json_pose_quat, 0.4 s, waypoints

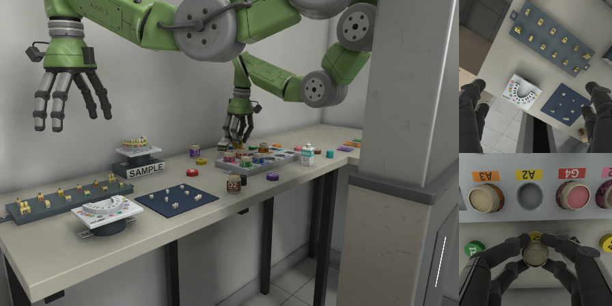R 499 -217 67, 10 0 -100, 0 100 0, 12, tips 19 -14 146, 18 14 146, -18 14 146, -18 -14 146. L 402 352 208, 0 0 -100, 52 -85 0, 126, tips 18 74 147, 18 -74 147, -18 -74 147, -18 74 147. Base. Camera -251 579 304, 68 -69 -26, -71 -71 1
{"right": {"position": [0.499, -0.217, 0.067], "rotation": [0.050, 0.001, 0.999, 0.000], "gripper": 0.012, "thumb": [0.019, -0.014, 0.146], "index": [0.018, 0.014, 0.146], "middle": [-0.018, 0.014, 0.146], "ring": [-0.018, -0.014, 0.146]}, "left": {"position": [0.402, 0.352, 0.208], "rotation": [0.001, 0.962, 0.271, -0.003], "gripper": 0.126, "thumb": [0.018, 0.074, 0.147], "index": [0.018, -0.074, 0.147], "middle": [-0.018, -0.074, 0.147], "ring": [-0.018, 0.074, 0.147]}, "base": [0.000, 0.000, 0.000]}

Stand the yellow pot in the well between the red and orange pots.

{"right": {"position": [0.434, -0.222, 0.066], "rotation": [0.045, 0.001, 0.999, 0.000], "gripper": 0.000, "thumb": [0.018, -0.003, 0.141], "index": [0.018, -0.004, 0.138], "middle": [-0.018, -0.004, 0.138], "ring": [-0.018, 0.006, 0.137]}, "left": {"position": [0.402, 0.352, 0.207]}}
